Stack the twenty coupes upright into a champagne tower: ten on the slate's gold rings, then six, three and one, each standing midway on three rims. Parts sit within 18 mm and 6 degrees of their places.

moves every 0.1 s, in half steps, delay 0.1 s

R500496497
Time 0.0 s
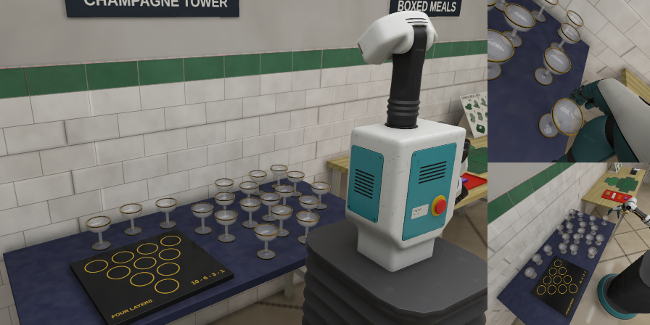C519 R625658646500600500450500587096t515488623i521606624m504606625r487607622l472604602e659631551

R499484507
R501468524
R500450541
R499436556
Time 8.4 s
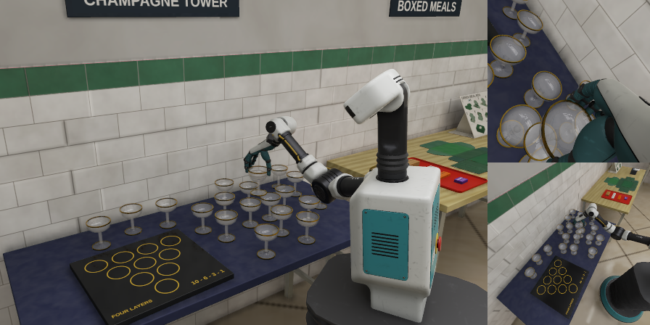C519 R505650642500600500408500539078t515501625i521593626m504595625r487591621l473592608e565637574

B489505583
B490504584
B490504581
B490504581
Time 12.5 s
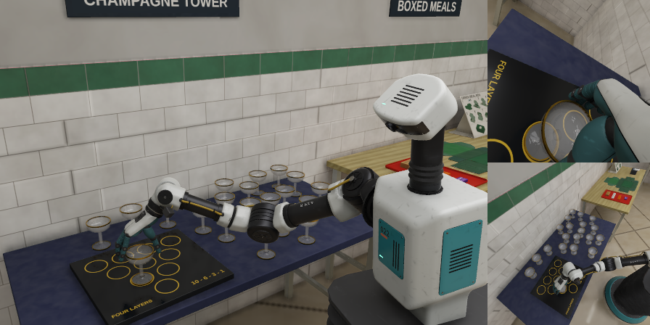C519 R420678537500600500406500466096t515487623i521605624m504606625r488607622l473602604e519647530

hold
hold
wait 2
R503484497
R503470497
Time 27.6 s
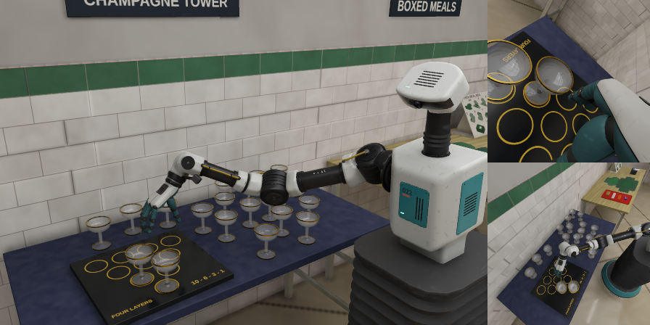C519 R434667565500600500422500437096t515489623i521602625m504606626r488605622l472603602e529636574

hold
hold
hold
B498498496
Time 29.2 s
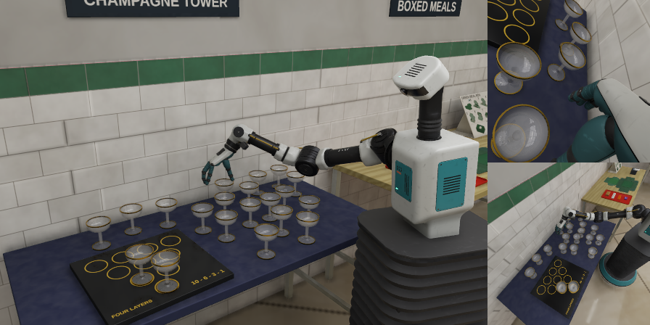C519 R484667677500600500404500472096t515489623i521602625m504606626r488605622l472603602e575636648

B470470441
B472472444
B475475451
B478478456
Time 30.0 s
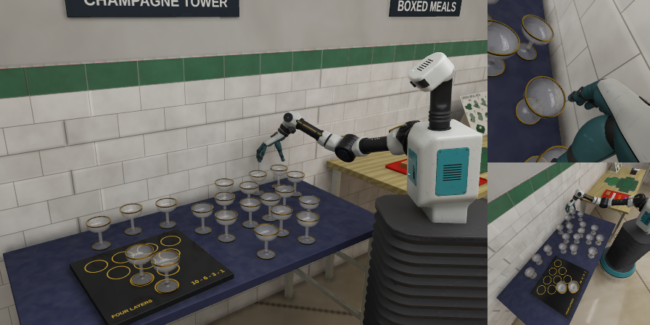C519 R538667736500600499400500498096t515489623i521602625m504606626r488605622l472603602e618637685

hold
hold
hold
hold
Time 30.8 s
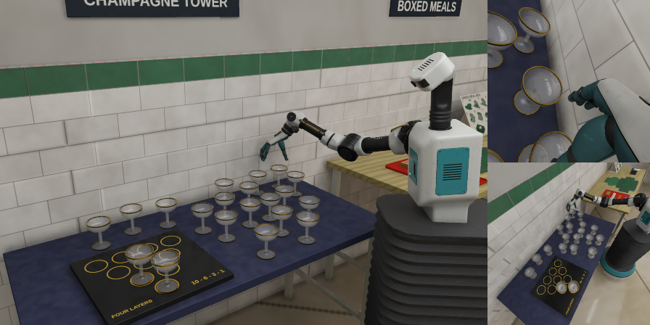C519 R539667737500600500400500499096t515489623i521602625m504606626r488605622l472603602e619636685

R510502503
R517510511500502500500
R520514516
R518510512
R511504506
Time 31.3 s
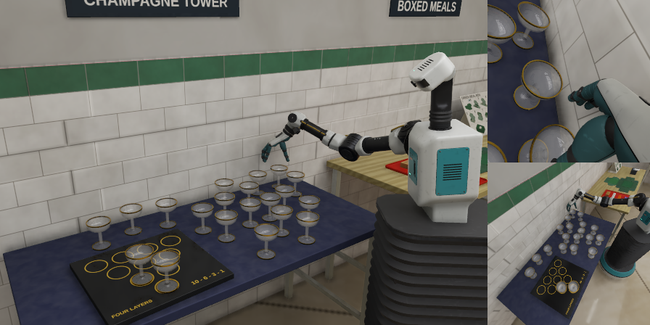C519 R542670740500600499400500499096t515489623i521602625m504606626r488605622l472603602e621637687

hold
hold
hold
hold
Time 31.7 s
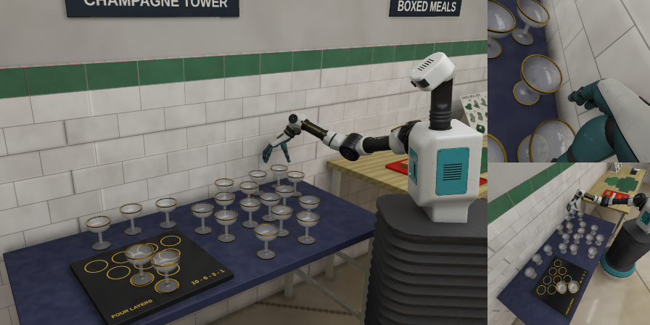C519 R542670740500600500400500499096t515489623i521602625m504606626r488605622l472603602e621636687

hold
R504494495
hold
R505496497
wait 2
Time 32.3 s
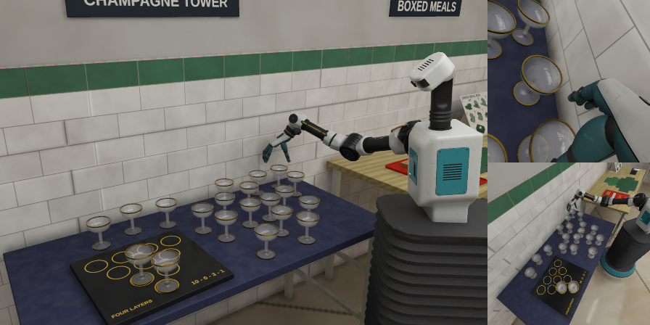C519 R543670740500600500400500499096t515489623i521602625m504606626r488605622l472603602e622637687

hold
R511510506502502501500
R519526515
R517538514
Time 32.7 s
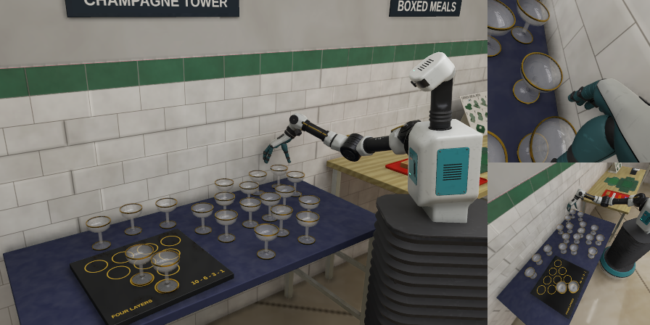C519 R544674742500600500400500500096t515489623i521602625m504606626r488605622l472603602e624637687

R511540506
R504534498
R505522497t500507501i500497500m500495500r500494500l501491505
R505508497t500513501i500490500m500489500r500488500
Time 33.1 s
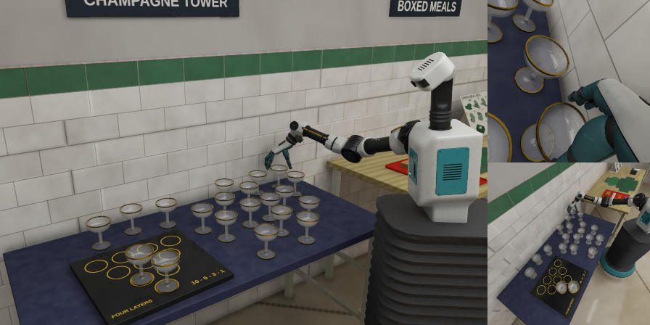C519 R545681743500600500400500500096t515490624i521601626m504605626r488604622l472602603e624639687

R505502497m500489500r500488500l501494503
Rt500502501i500498499m500497500r500498500l500501500
Rt500511503i500502501
Rt500525502i500493503m501496500
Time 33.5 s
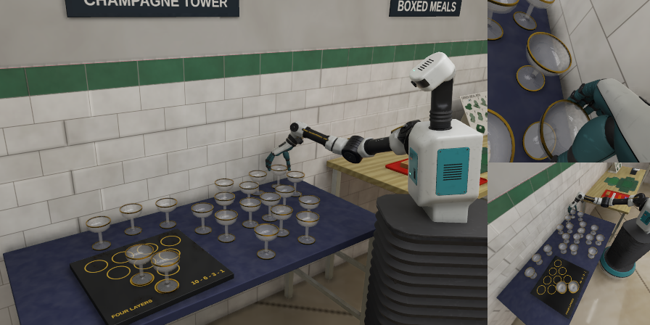C519 R545682743500600500400500500085t515497625i521597626m504598626r488596622l472597606e624639687

Rt501537500i499485503m501492500
Rt501533500i499481503m500490500
Rt502532499i499479503m500489500r500499500l500499501
R503496497m500488500
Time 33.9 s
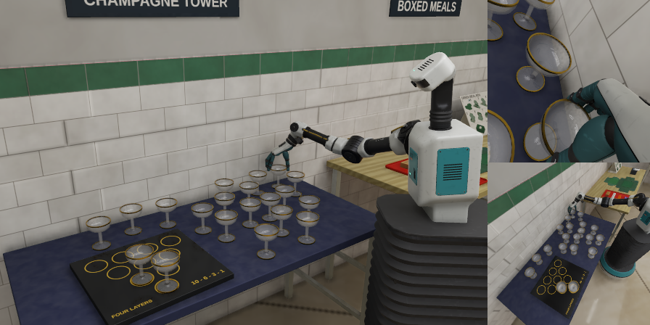C519 R545682743499600500400499500081t515502626i521599626m504598626r488597622l472598606e624639687

R504482498
R505466497m501490500
R504444495501502498500
R501430493501506498500
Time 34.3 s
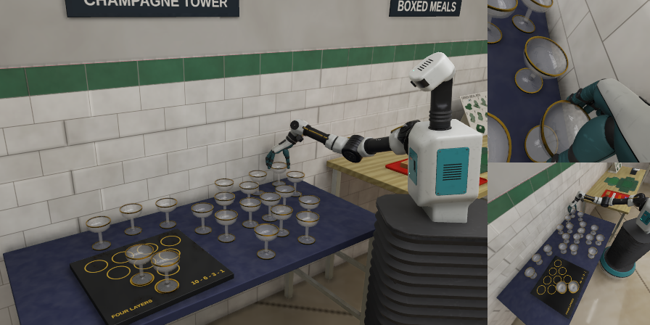C519 R546676743500600500400500501081t515501626i522597627m504597626r488597622l472595607e625638688

R496424489500516500500
R493426484499526502500
R491436482500530500500
R491446482500532500500
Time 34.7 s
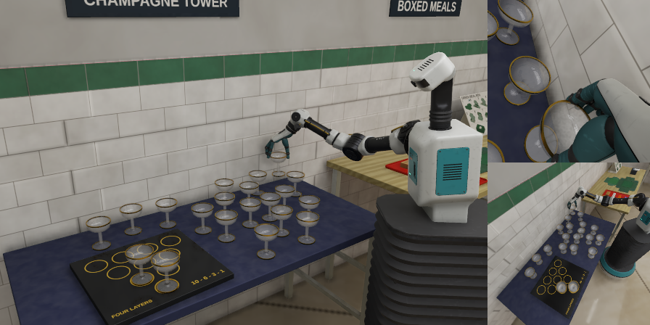C519 R544662741500600500401500517081t515501626i522597627m504597626r488597622l472595607e625637688

R489454481500534500500
R489456481500534500500
R486460479500532500500
R485462477500532500500
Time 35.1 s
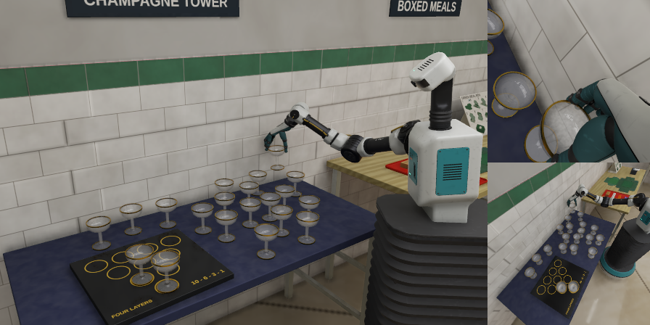C519 R541653738500600500409500541081t515501626i522597627m504597626r488597622l472595607e622639686

R480468477500532500500t503532499i498481502
R480468477500532500500
R484472479500528500500
R487474482500524500500
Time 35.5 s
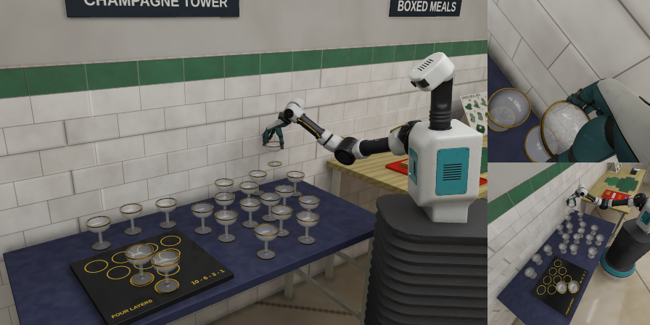C519 R536647733500600500421500561081t515500626i521597627m504596626r488597622l472595607e613639680

R494484488501514498500
R499492494
hold
hold
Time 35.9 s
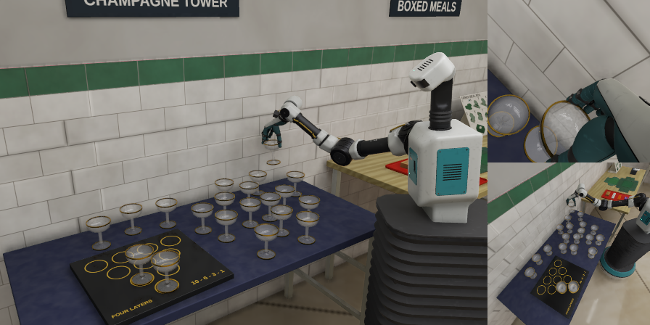C519 R535646732501600500425501566081t515500626i521596627m504596626r488597622l472595607e610639678

hold
hold
B501501503
B504506511
Rt504533500i498482502 B509512524
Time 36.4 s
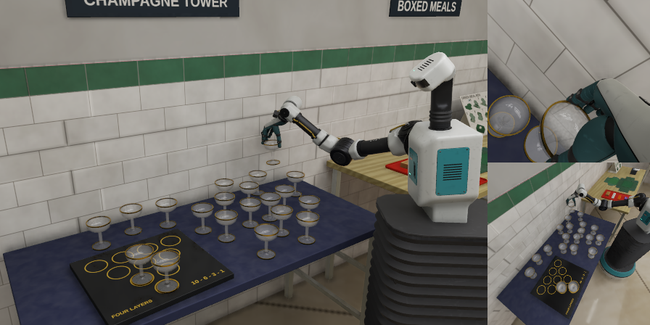C519 R533646730500600500424500565081t515500626i521596627m504596626r488597622l472595607e608639676

B514518537
B518524548
B521529557
B523533565
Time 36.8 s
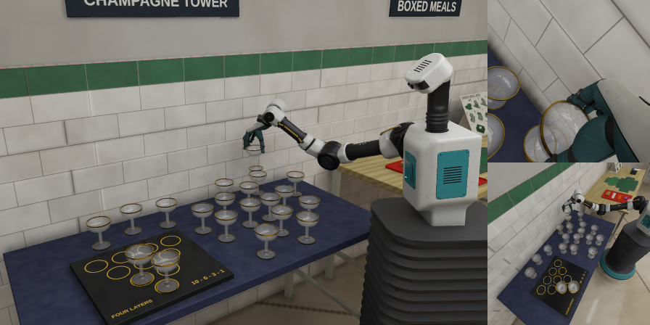C519 R504646700501600500416501553081t517500626i521597627m504596626r488597622l472595607e586639657

B525535570
B526538575
Rt501533499 B526539577
B526538576
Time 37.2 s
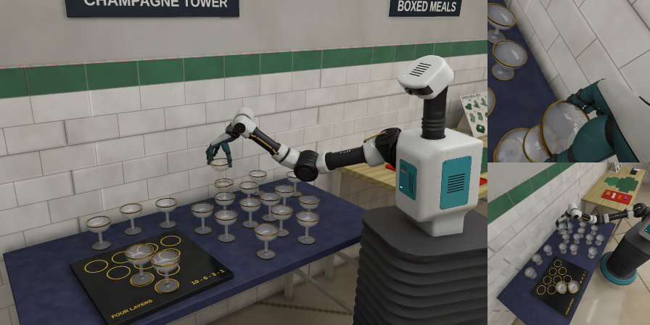C519 R468646646501600500406501534081t517500626i521597627m504596626r488597622l472595607e558639622

B525536572
B524534568
R506496502499500502500 B522531562
B518526552
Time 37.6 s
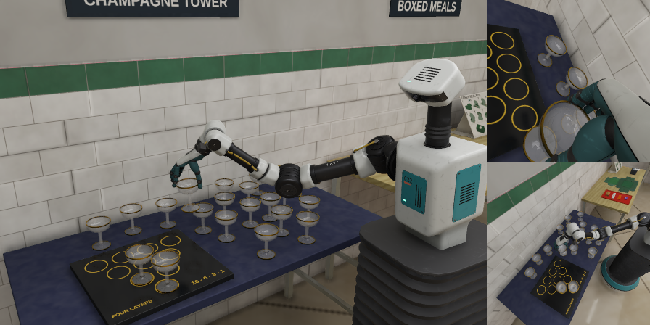C519 R449646596501600500401501516081t516500626i521597627m504596626r488597622l472595607e543639594

B515520541
B511515530
Rt500532500 B506508517
hold
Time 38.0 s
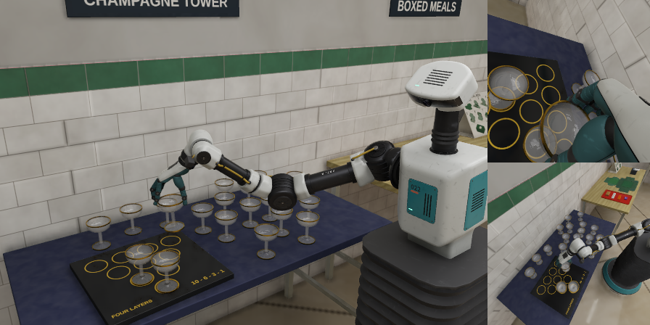C519 R441646562500600500400500504081t516500626i521597627m504596626r488597622l472595607e534639568

R503496503
hold
hold
hold
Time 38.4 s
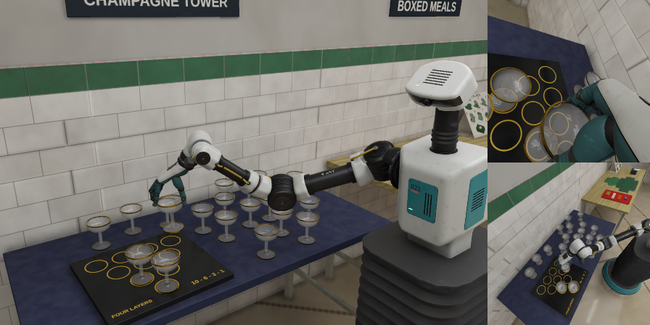C519 R441646563500600500400500504081t514500626i521596627m504596626r488597622l472595607e534639567

R503510490499504502500
R501526486499510502500
R499544479499516502500
R495554471499518504500
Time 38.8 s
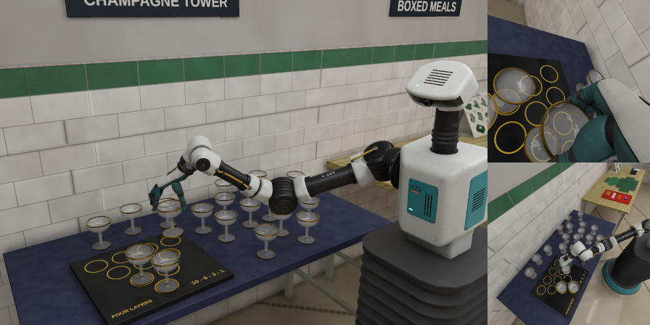C519 R441652560499600499401499511081t514500626i521596627m504596626r488597622l472595607e535642565

R498568465500520503500t503532500
R496574463499520502500
R497568469497518503500
R499558476499512504500
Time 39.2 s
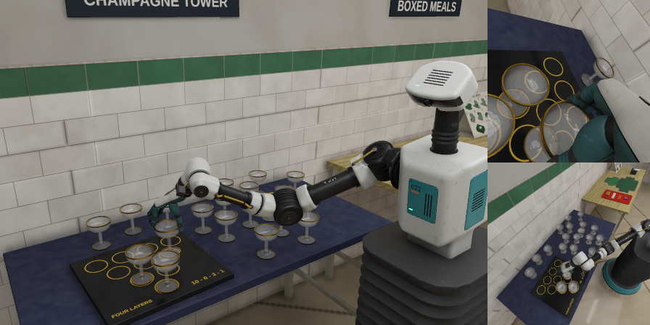C519 R439667553497600498403498525081t515500626i521596627m504596626r488597622l472595607e538650558

R501548486499508504500
R502536494
R503524497
R503512497t502524501i499488502m501494500
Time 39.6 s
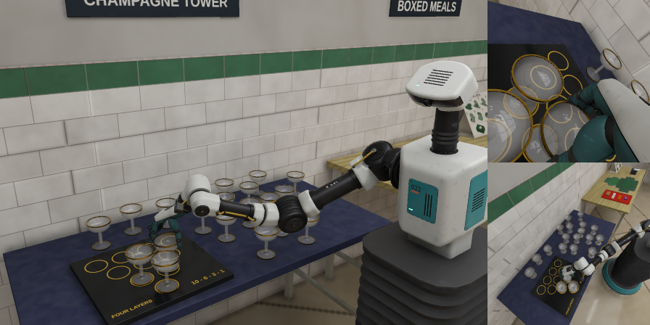C519 R439677551496600498404496528081t515500626i521596627m504596626r488597622l472595607e541653557

Rt501508501i500496501m500498500l500501500
Rt500499500i500501500m500501500r500501500
R504496501t500497500i500502500m500503500r500504500l500503499
Rt500496499m500505500r500506500l500504498
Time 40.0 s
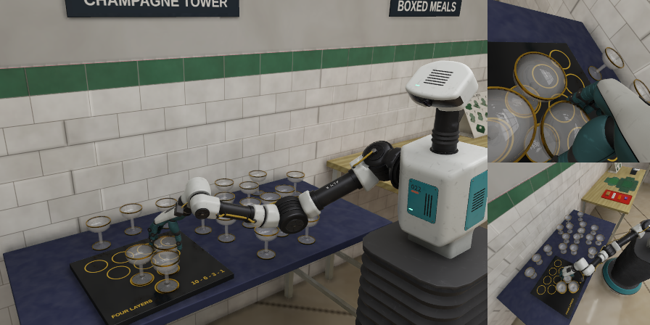C519 R439677551495600498404496528086t515497625i521598627m504597626r488598622l472596606e541654557

Rt500493498i500505498m500510499r500507500l500508496
Rt500492498i500508498m500508500r500507500
Rt500493498i500509497m500505499
Rt500497499i500507498
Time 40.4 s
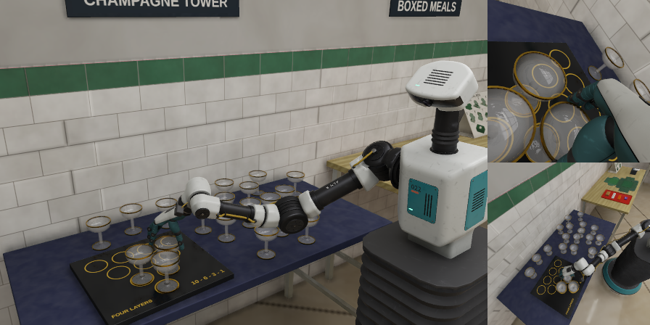C519 R439677551496600498404496528096t515488623i521602626m503606626r488607622l472604603e541654557

hold
hold
hold
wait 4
R502482501501500496500
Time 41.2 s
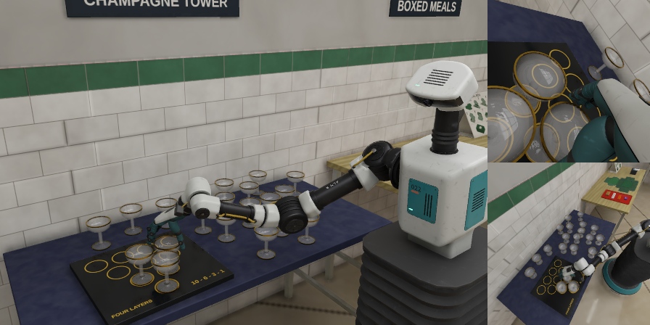C519 R439677551496600498404496528096t515488623i521606624m503606625r488607622l472604602e541654557

R502468504505500491500
R501452508505498494500
R501448518503494497500t500501500i500499500m501498500r500498500l500499500
R499456546500484500500
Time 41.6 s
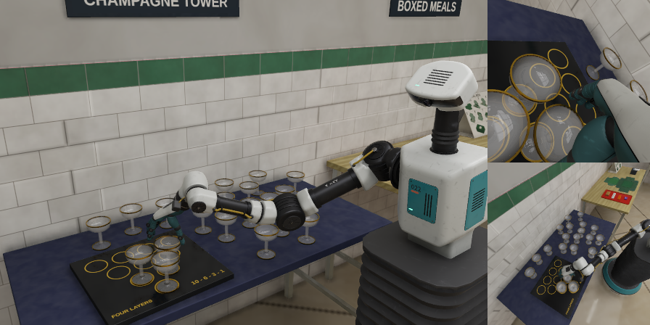C519 R438671552500600500404500527096t515488623i521606624m503606625r488607622l472604602e538648556

R496470569499474502500
R495486583500470500500
R495494583500472500500
R497500574500474500500
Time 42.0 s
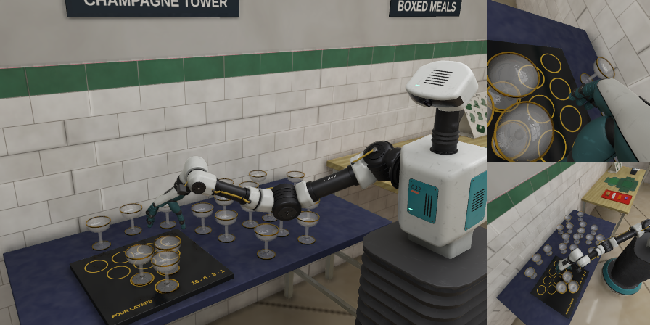C519 R437666567500600500400500509096t515489623i521604624m504605625r488605622l472603602e537644571

R498500557499478502500
R499496533
hold
R504496501
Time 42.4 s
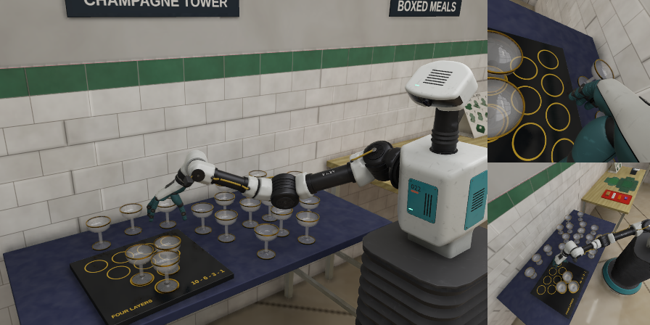C519 R436667577500600499400500496096t515489623i521604624m504605625r488605622l472603602e538641577

hold
hold
B500499496
B500496487
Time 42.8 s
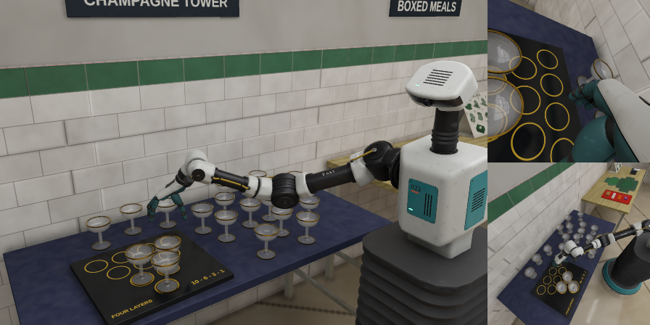C519 R436667577500600500400500497096t515489623i521604624m504605625r488605622l472603602e538641577

B499493474
B499491462
B499488451
B499486442
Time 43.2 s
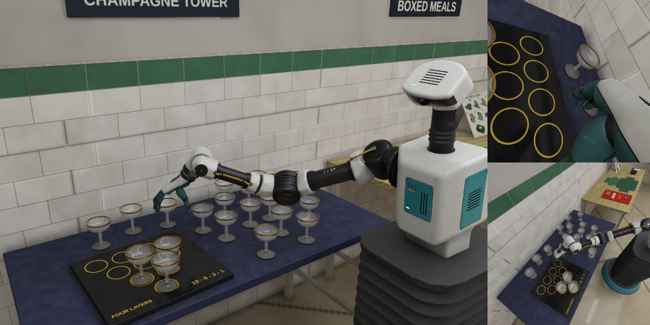C519 R440667598500600500400500506096t515489623i521604624m504605625r488605622l472603602e543641592

B498483434
B498482428
B497481424
B497481422
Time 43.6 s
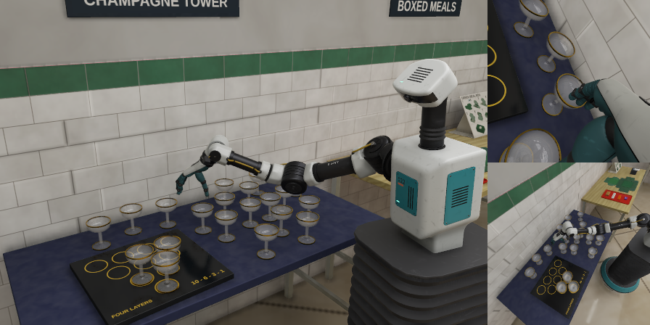C519 R457667644500600500403500525096t515489623i521604624m504605625r488605622l472603602e557641618

B497481422
B498481424
B498482429
B498484436
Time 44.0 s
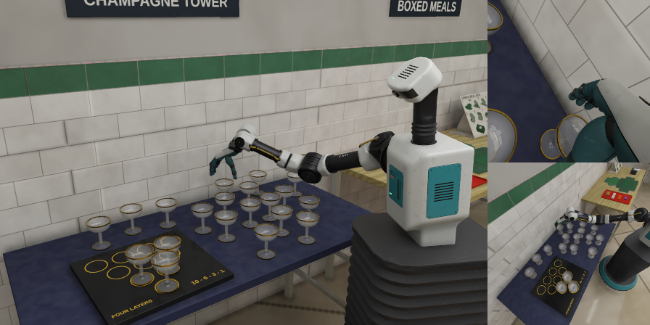C519 R487667690499600500412500547096t515489623i521604624m504605625r488605622l472603602e577641642

B498487444
B499489454
R502494494 B500491464
B500494477
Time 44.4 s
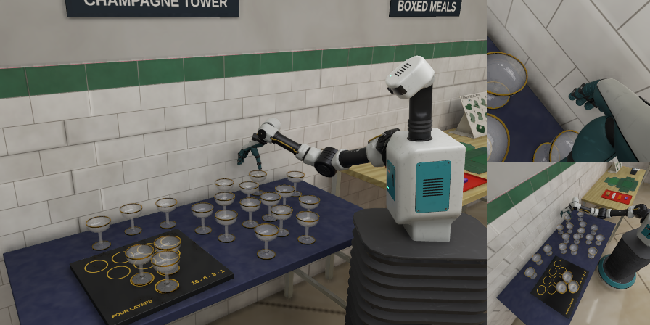C519 R511667716499600500419500559096t515489623i521604624m504605625r488605622l472603602e590641652

B500498490
hold
hold
hold
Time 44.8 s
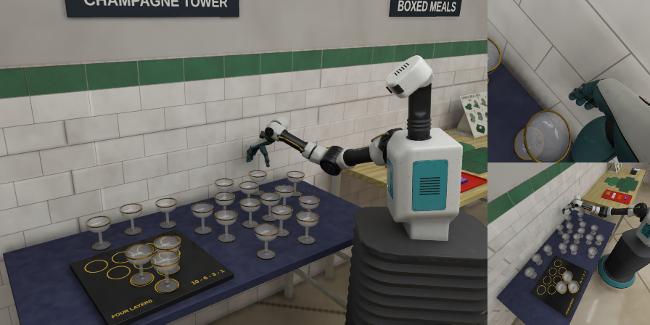C519 R518667722499600500422500563096t515489623i521604624m504605625r488605622l472603602e595641656

hold
hold
hold
hold
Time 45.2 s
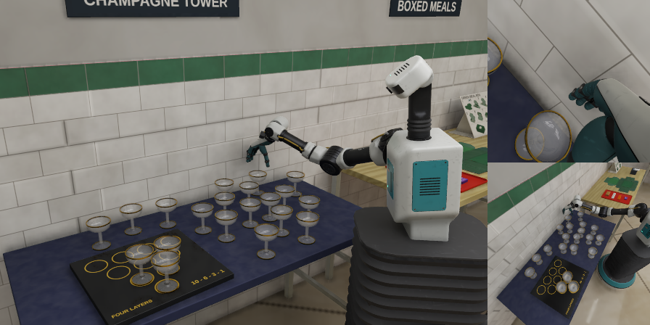C519 R518667722499600500422500563096t515489623i521604624m504605625r488605622l472603602e595641656

hold
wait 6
R500518500
R499542502
R497556500
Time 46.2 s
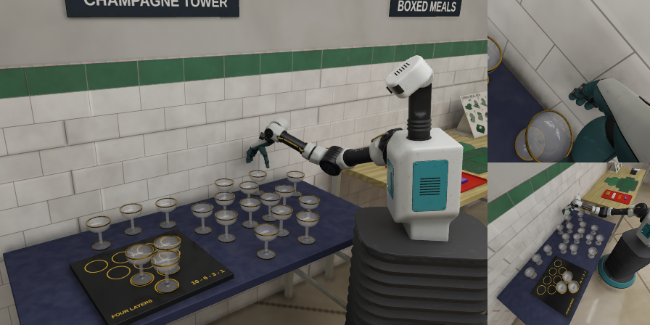C519 R518672723500600500422500562096t515489623i521605624m504605625r488605622l472603602e595642655

R500552500
R503540497
R504526495t500509501i500493501m500494500r500495500l500490505
R503512497t500510501i500491501m500488500r500489500
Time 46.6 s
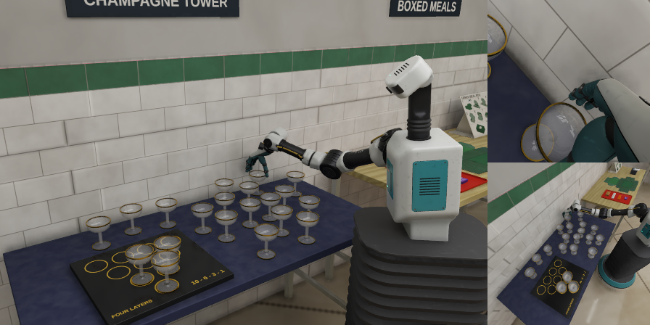C519 R517681723500600500422500562096t515489623i521604624m504605625r488605622l472603602e595645654

Rt500509501m500488500r500489500
R503496497t500506500i500495500m500495500r500496500
R503496497t500507501i500498500r500495500l500498501
Rt500516501i500494501m500498500
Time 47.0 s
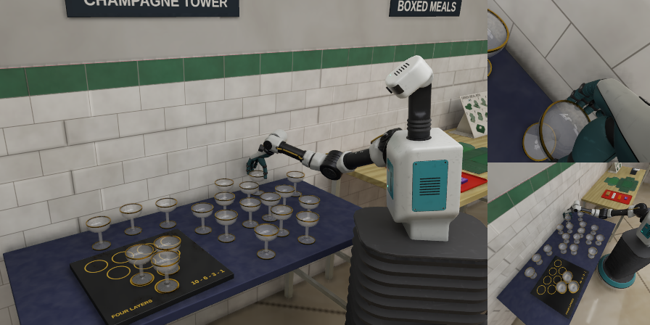C519 R517682723500600500422500563082t515499624i521595625m504595625r488595622l472593607e595646653

Rt500523500i499489501m500494500
Rt500521500
Ri499488501m500492500r500498500l500499501
R503492497t500517500i500490501
R503480497t500516500m500493500
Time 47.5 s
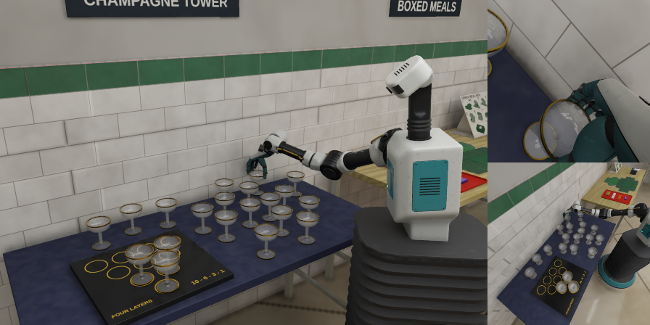C519 R517682723500600500422500563079t515501624i521595625m504596625r488592622l472592608e595645653

R503462497t500515500i500491501
R501442496t500514500
R499428492500498500500i499492501m500494500
R492414481500490500500t500514501
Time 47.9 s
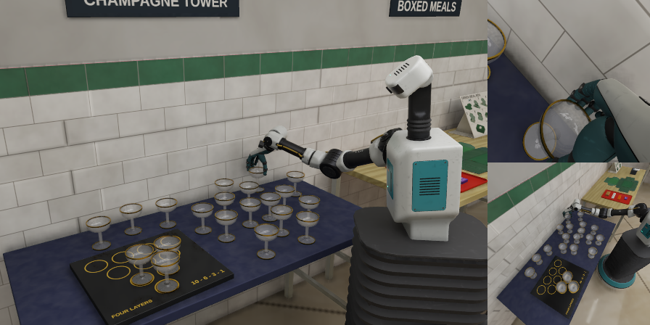C519 R517674723499600500422500562079t515501624i521595625m504595625r488592622l472591609e594643655

R481406469500482500500t499513501i499493501
R471408456500476500500t499512501
R464420446500470500500t499514501
R460442435500466500500t500517500i500491501
